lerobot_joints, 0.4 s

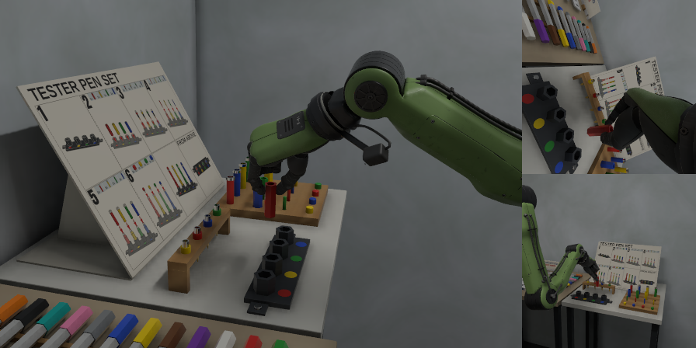R joints -5 14 125 -71 -27, 472 -261 970, 26 -49 -83, 91 41 4, 3, tips 15 33 124, 16 60 125, 6 44 63, -10 42 56. Torso joints 812. Camera 269 366 1208, 31 -90 -31, -94 -34 3
{"j1.pos": -4.8, "j2.pos": 14.3, "j3.pos": 124.9, "j4.pos": -71.4, "j5.pos": -27.5, "grip.pos": 4, "thumb_x.pos": 15.2, "thumb_y.pos": 33.4, "thumb_z.pos": 124.2, "index_x.pos": 16.4, "index_y.pos": 59.7, "index_z.pos": 125.4, "middle_x.pos": 6.4, "middle_y.pos": 44.0, "middle_z.pos": 62.9, "ring_x.pos": -10.0, "ring_y.pos": 42.4, "ring_z.pos": 56.1, "t1.pos": 811.8}

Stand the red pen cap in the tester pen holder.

{"j1.pos": -9.9, "j2.pos": -1.8, "j3.pos": 129.8, "j4.pos": -70.2, "j5.pos": -47.3, "grip.pos": 0, "thumb_x.pos": 16.0, "thumb_y.pos": 42.6, "thumb_z.pos": 121.6, "index_x.pos": 17.5, "index_y.pos": 51.0, "index_z.pos": 122.6, "middle_x.pos": 6.3, "middle_y.pos": 44.0, "middle_z.pos": 62.8, "ring_x.pos": -10.0, "ring_y.pos": 42.4, "ring_z.pos": 56.0, "t1.pos": 811.8}
